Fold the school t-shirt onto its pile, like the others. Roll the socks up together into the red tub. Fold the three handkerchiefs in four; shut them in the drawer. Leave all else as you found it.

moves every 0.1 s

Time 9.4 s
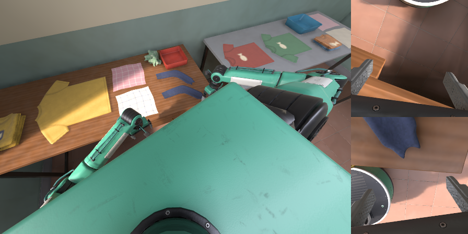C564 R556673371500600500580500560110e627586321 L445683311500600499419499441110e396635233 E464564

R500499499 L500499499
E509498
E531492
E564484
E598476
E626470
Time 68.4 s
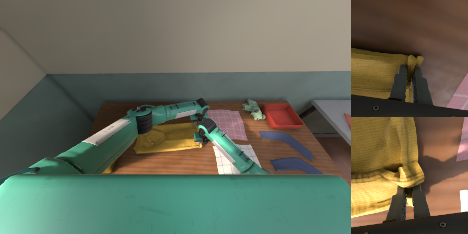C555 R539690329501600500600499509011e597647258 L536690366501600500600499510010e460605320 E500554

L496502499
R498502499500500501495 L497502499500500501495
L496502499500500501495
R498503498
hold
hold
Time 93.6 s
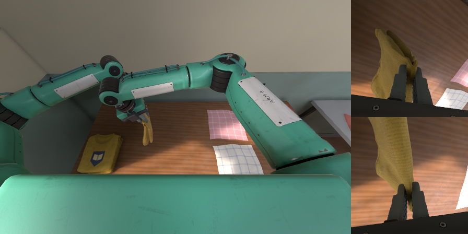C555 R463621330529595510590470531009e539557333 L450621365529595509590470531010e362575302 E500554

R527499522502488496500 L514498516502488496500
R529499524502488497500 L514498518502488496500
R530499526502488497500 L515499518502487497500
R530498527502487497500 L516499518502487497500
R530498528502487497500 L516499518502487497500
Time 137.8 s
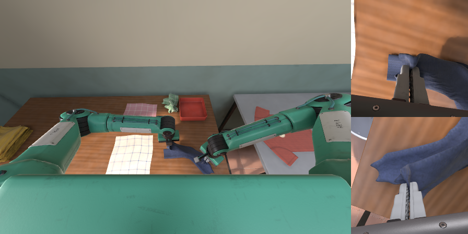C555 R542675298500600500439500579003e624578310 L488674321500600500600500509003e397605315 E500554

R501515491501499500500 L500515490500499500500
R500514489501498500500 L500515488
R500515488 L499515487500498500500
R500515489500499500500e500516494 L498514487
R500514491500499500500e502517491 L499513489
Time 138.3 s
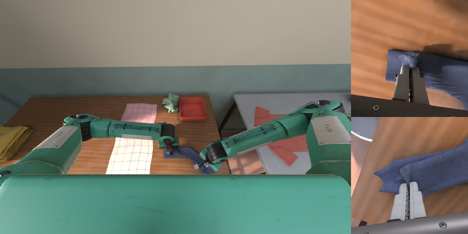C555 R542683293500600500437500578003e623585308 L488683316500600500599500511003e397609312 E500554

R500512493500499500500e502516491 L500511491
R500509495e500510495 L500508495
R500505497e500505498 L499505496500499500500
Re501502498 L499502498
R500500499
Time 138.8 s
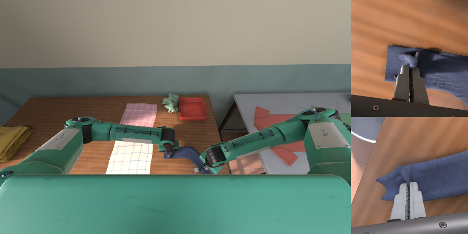C555 R542687291500600500436500577003e624590305 L488687313500600500599500512003e397612311 E500554

R500500499
hold
hold
hold
R500499498500500500510 L498499499500500500510
R501498497500500500523 L496499499500500500517
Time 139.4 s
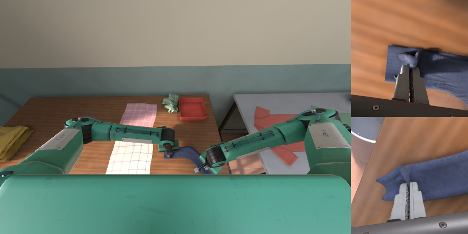C555 R542687291500600500436500577003e624591305 L488687313500600500599500512003e397612311 E500554

R504497494 L493499499
R505497493500500500520 L491499498500500500516
R504497493 L492499498
R503498495 L493498498
L495492499
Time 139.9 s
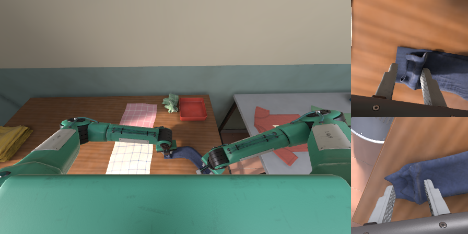C555 R544686288500600500436500577046e626590303 L484686313500600500599501512036e394611310 E500554

R500500499 L497484499
R499501499 L499479499
L499478499
R500501499 L498479500
R500502500 L496480500e495488505
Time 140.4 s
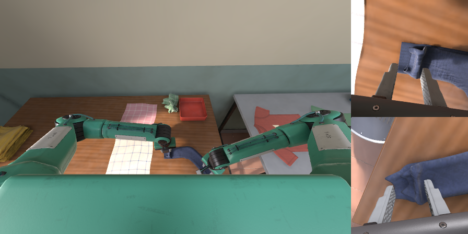C555 R544687288500600500436500577046e626590303 L483677313500600500599500512036e392607311 E500554

R500503499 L495481501
R499503499 L495481503
R499504499 L494482504
R499504499 L493482505
R500504499 L493484505
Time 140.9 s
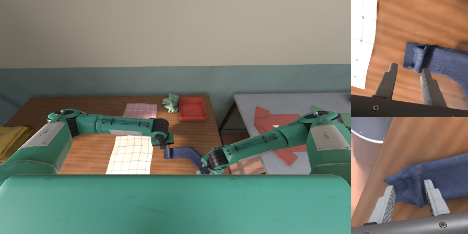C555 R544689288500600500436500577046e626592302 L480667315500600500599500512036e388601313 E500554

R500503499 L494487504
R500503499 L495491503
L497494502
L498497500
hold
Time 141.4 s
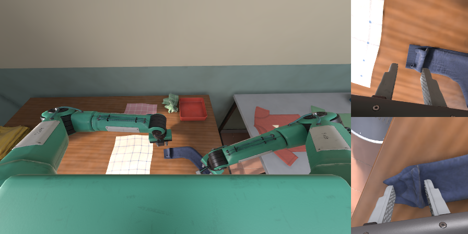C555 R545690288499600500436500577046e626592302 L478663317500600500599500512036e386598313 E500554

hold
L500499499
hold
hold
R500502499
R500503499
R500503499
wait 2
R500502499503500502500
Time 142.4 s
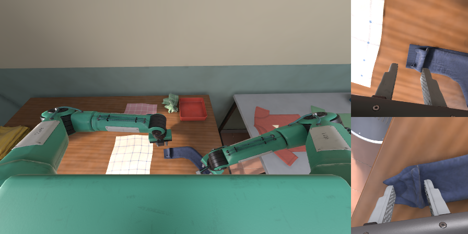C555 R544691288499600501436499577045e626592302 L478663317500600499599500512036e386598313 E500554

R499501500505500504494
R499501500505500504500
R498502501503500502491
R497502502502500501500
R497502503501500501494
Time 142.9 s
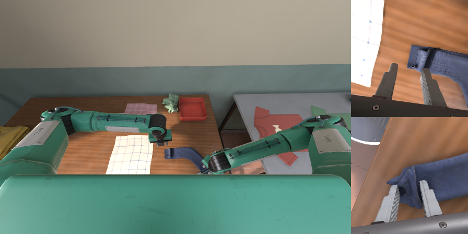C555 R544690289495600507437491577026e628593300 L478663317500600500599500512036e386598313 E500554

R497502504502500502500
R497501504502500502493
R497501503
R497501503502500501493
R497501503502500501500
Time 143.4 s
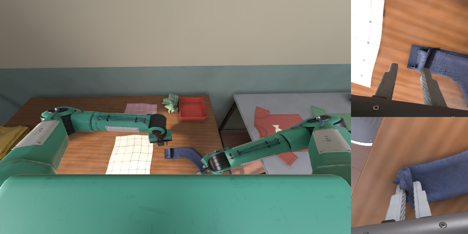C555 R542690291492599510437488576013e628593299 L478663317500600499599500512036e386598313 E500554

R497501502502500501495
R497501502502500502500
R498500502
hold
R499501500
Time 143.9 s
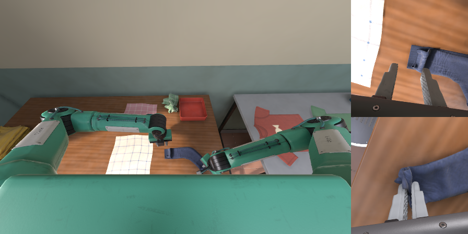C555 R541690292490599511437485576007e628594299 L478663317500600499599500512036e386598313 E500554

hold
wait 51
R499498500
R498494500
R497487502e499492506
R496481504e498487509
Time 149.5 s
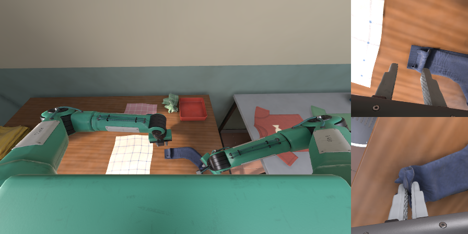C555 R541688292490599511437485576007e628592300 L478663317500600499599501512036e386598313 E500554

R494476506499500499500e496485512
R492475507497500497500e493485515
R491475509496500496500
R490475510496500497500
R489476512496499497500
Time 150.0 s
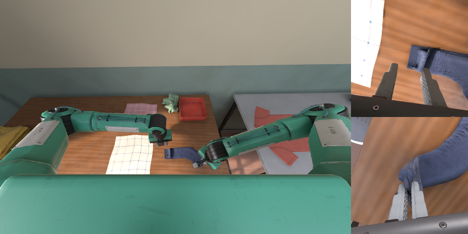C555 R537676297494600507437491577007e624585307 L478663317500600499599500512036e386598313 E500554

R488477513496499497500
R488480513496500497500
R488484512497500497500
R491489508498500498500
R494493505499500499500
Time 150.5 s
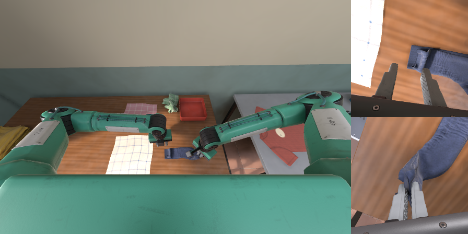C555 R532666303499600501436499577007e618579314 L478663317500600499599500512036e387598313 E500554

R498496502
hold
hold
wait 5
L500499500501500500500
L501499501502501499500
